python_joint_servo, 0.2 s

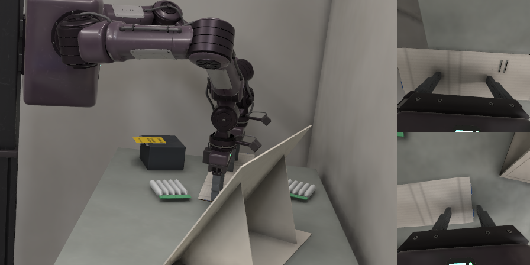R joints 101 35 -124 104 -58 2 2, 455 -151 24, 2 5 -100, -42 -90 -6, 60. L joints 95 13 -126 63 -60 20 -61, 589 129 15, 0 0 -100, -42 -91 0, 110. Torso joints 725. Base. Camera -77 -1720 617, 27 93 -26, 96 -26 10
right.servo_j([1.765, 0.615, -2.161, 1.821, -1.013, 0.037, 0.038])
right.gripper.move(0.060)
left.servo_j([1.667, 0.225, -2.204, 1.105, -1.043, 0.343, -1.062])
left.gripper.move(0.110)
torso.move(0.725)
base.move(0.000, 0.000, 0.000)

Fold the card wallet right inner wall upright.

right.servo_j([1.766, 0.612, -2.160, 1.816, -1.015, 0.043, 0.036])
left.servo_j([1.646, 0.214, -2.212, 1.091, -1.033, 0.336, -1.059])
torso.move(0.724)
